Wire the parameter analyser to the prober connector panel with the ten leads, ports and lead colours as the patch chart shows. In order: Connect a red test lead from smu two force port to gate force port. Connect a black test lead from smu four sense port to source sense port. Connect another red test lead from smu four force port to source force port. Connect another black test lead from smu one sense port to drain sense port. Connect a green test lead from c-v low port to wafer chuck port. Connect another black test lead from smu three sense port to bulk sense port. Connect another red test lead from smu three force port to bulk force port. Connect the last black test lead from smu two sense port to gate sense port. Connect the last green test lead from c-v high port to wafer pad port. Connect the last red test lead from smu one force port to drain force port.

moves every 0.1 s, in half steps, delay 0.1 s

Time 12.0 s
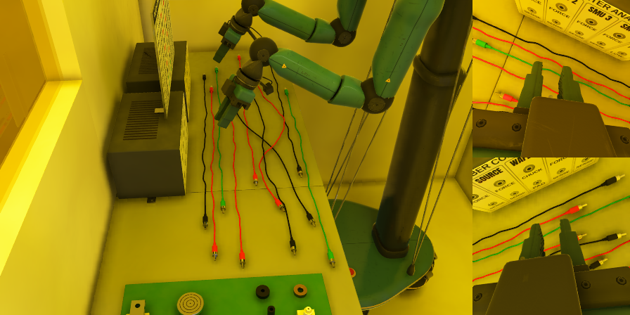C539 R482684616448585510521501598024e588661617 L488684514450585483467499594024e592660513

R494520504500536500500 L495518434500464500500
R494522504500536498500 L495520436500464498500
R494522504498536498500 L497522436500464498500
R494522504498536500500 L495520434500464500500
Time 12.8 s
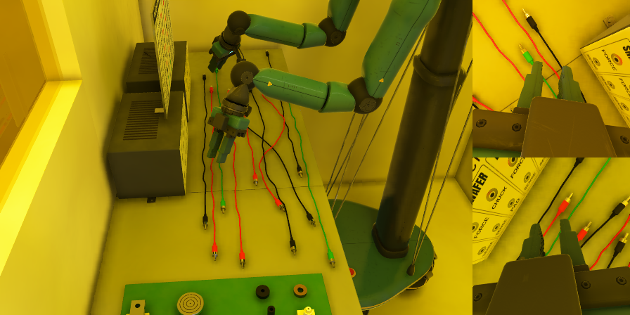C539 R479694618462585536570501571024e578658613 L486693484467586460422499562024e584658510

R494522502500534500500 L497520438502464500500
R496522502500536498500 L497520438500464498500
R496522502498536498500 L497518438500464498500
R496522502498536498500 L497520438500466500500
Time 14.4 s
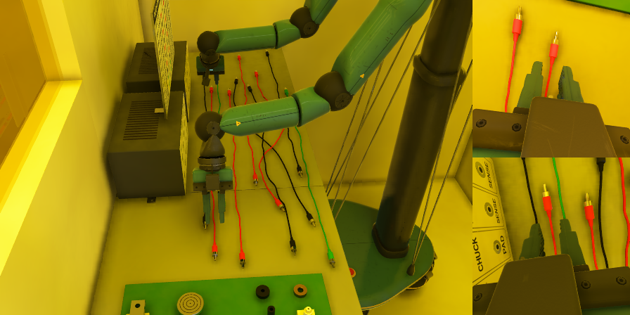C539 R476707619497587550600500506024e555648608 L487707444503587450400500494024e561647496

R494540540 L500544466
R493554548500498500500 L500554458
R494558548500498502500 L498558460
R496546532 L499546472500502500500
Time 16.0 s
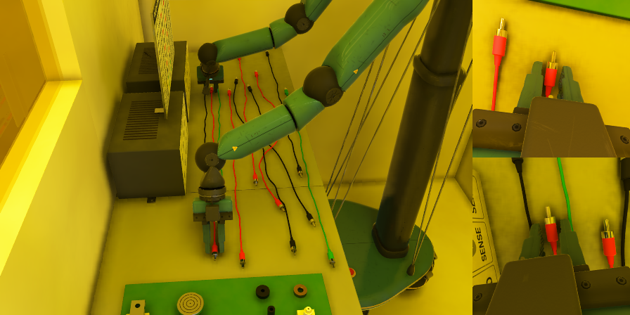C539 R474723630496587550600500507024e551646611 L486723434503587450400500495024e553639489

hold
R500500500500500500482 L502502500500500500483
hold
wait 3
L500502498
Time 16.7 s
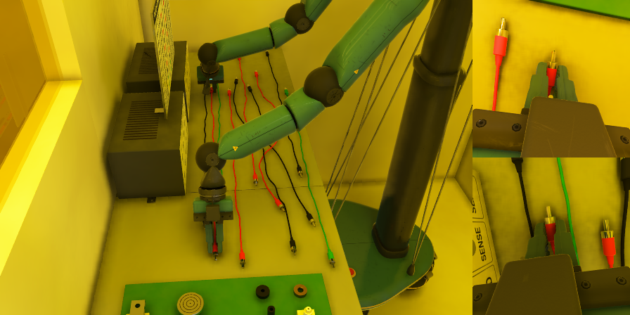C539 R474723630496587550600500507013e551646611 L487723434503587450400500495013e553640489

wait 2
R506480494 L506482504
R513458487500498500500 L511458515
R521438479502492500500 L517440529498506500500
R525428475504484502500 L518430539496514500500
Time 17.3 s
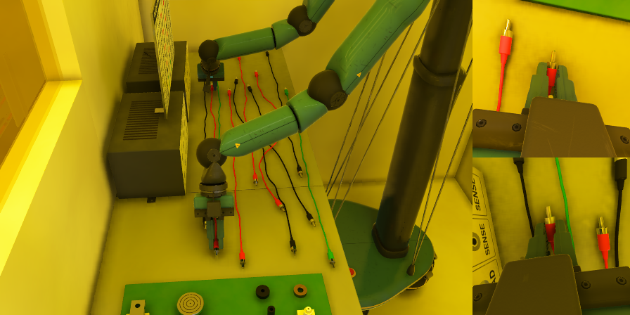C539 R475718629496587550600500507013e555648611 L488719435503587450400500495012e558644491

R525424473506476502500 L519424551494524502500
R524422469508470502500 L517420559492530504500
R522422467508466504500 L517420565492534504500
R522422465508464504500 L515420567492536502500
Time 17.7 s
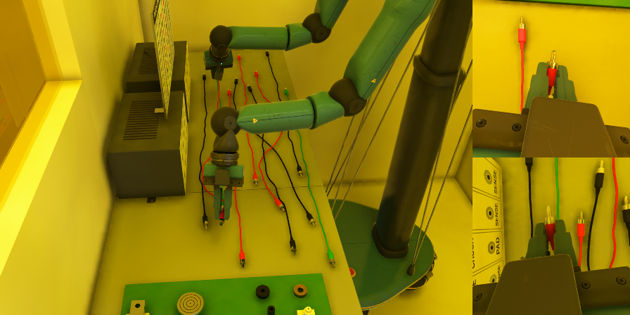C539 R481701623485585551597502525013e567654610 L492702446492585447401498512012e573653500

R522420465508464502500 L514420569492536502500
R522420465508466502500 L514420569492536502500
R522422465508466504500 L514420569492536504500
R522422465508464504500 L514420569494536504500
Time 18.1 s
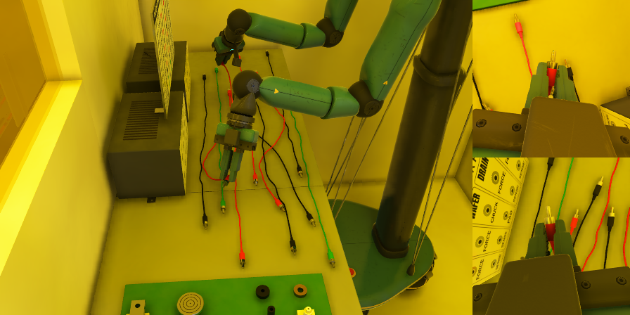C539 R486684615469581549586503550013e577658610 L495684461476581446408498539012e585658506

R518428465508464502500 L512422569494538502500
R516436465508464502500 L510428569494538502500
R508448464506464502500 L504444568494536502500
R502462464504464500500 L497460566496536500500
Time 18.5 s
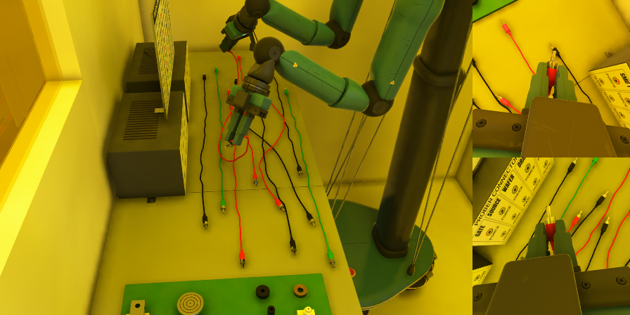C539 R490668607453577543569502572013e582659610 L498667476459578452422499563012e592660509

R494482466502464496500 L487480563498538496500
R488498467500464494500 L481498561500538494500
R480516469498464494500 L473518557502536494500
R474532471498464492500 L465536554504536492500
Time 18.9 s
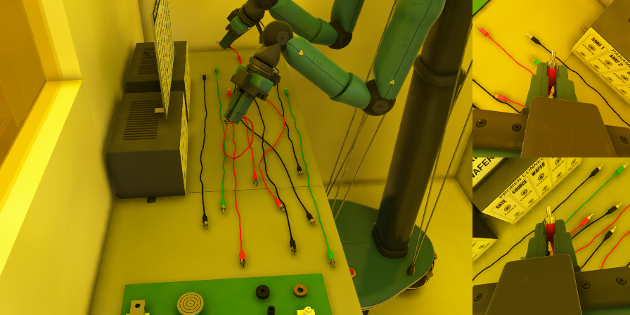C539 R489663599445578530546499589013e583659610 L496662490449578463443502582012e593660511

R468548470497466490500 L461548552505536490500
R462558470495466490500 L457558550507534488500
R459564474497466488500 L455566548507534488500
R457568474497466488500 L454568544505534490500
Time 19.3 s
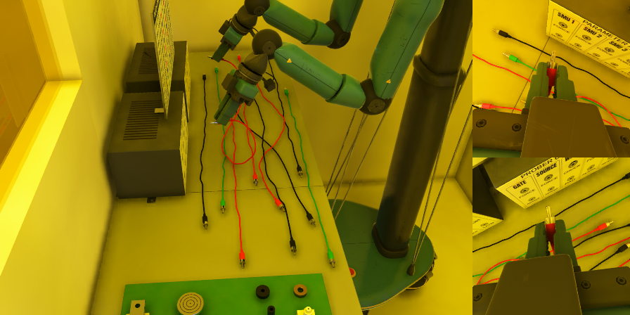C539 R482673592445582513521499598013e582659611 L488673502448583480467502594012e590660511

R455572478496470492500 L452570534504530492500
R453572486496476496500 L453574520504524494500
R458564492498484498500 L460566508502516498500
R468552498500490500500 L468552500500508500500
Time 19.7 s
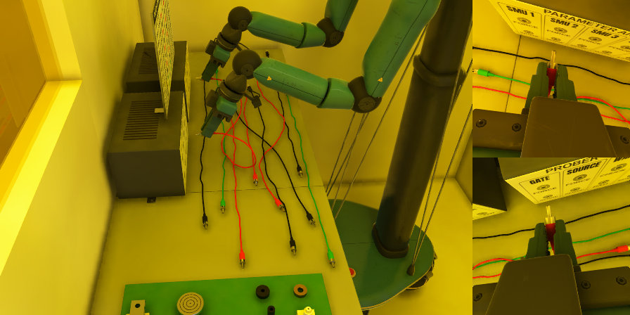C539 R472689588449586499498500600013e576657610 L477689509451587494490500599012e583658511

R482530499 L480530499500504500500
L494508498
hold
hold
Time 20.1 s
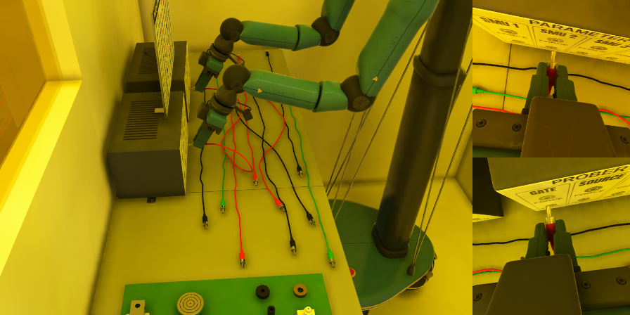C539 R467696587450586497493500600013e573657610 L472697509451587497494500600012e580657511

L500500500
R500502500
R498502500 L496500500
R492500502500500498500 L490498499
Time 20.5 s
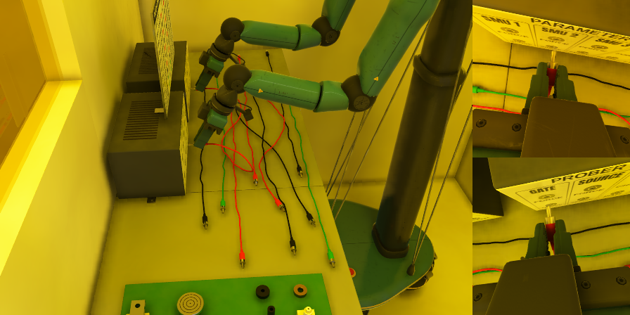C539 R467696587449586497493500600013e573657610 L472697509451587497494500600012e580657511

R486498501 L486498499
R488500501 L488498497
R490500499 L490498497
R490498499 L490498499
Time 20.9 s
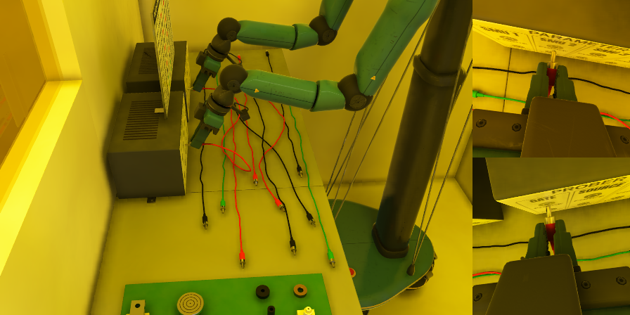C539 R465697587450587497493500600013e571656610 L470696509451587497494500600012e578656511

R490498499 L490500499
R484498499 L488500499
R478498499 L484500499
hold
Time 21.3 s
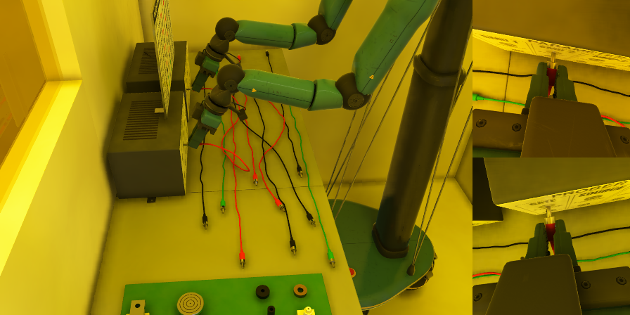C539 R464697587452587497493500600013e569655610 L468696509451587497494500600012e576655511

hold
R494500500
R506502500
R510506501
